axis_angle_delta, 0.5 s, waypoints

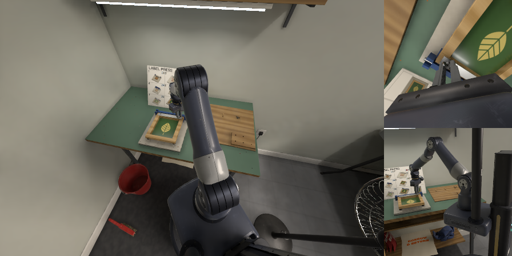R 612 -73 74, 1 0 -100, -23 97 0, 14. Base. Camera 10 120 729, 56 -27 -79, -44 -90 0

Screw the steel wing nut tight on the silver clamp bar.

position: 0.0 0.0 0.1; rotation: -0.01 0.00 1.00 26.5; gripper: 4.0
base: 0.0 0.0 0.0
